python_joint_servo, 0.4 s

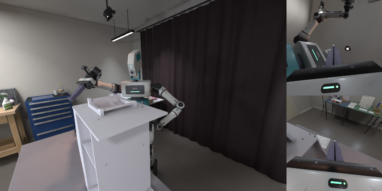R joints 111 28 -86 66 -124 81 60, 731 -275 539, 75 -29 -60, -39 -92 -4, 2. L joints 42 48 -86 97 29 89 -8, 333 100 388, -9 -57 82, 79 46 41, 2. Torso joints 400. Base. Camera 1377 249 703, -97 -13 -22, -12 99 -3
right.servo_j([1.938, 0.491, -1.499, 1.155, -2.157, 1.421, 1.042])
right.gripper.move(0.002)
left.servo_j([0.737, 0.845, -1.505, 1.699, 0.510, 1.548, -0.135])
left.gripper.move(0.002)
torso.move(0.400)
base.move(0.000, 0.000, 0.000)

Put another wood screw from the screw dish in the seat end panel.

right.servo_j([1.938, 0.300, -1.540, 0.919, -2.304, 1.242, 1.012])
right.gripper.move(0.000)
left.servo_j([0.737, 0.845, -1.505, 1.699, 0.510, 1.547, -0.134])
left.gripper.move(0.000)
base.move(0.000, 0.000, 0.001)
